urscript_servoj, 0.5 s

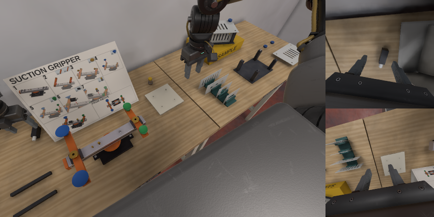R joints 122 50 -131 116 -68 11 -34, 462 -380 1078, 0 0 -100, -9 100 0, 48. L joints 88 17 -125 44 -62 24 -69, 668 318 927, 0 0 -100, -22 -97 0, 70. Torso joints 838. Base. Head -30 56. Camera 112 -36 1521, 48 -28 -83, -50 -86 0
servoj([2.1271, 0.8759, -2.2839, 2.0221, -1.1843, 0.1976, -0.5987]) # right
rq_move(144) # right
servoj([1.5395, 0.2939, -2.1877, 0.7641, -1.0820, 0.4135, -1.2113]) # left
rq_move(92) # left
set_torso([0.838])
set_base([0.000, 0.000, 0.0000])
set_head([-0.5268, 0.9768])

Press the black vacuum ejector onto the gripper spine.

servoj([2.1275, 0.8768, -2.2839, 2.0234, -1.1842, 0.1968, -0.5982]) # right
servoj([1.4454, 0.2390, -2.2386, 0.6171, -1.0152, 0.4661, -1.2397]) # left
set_base([0.000, 0.000, -0.0003])
set_head([-0.5248, 0.9762])
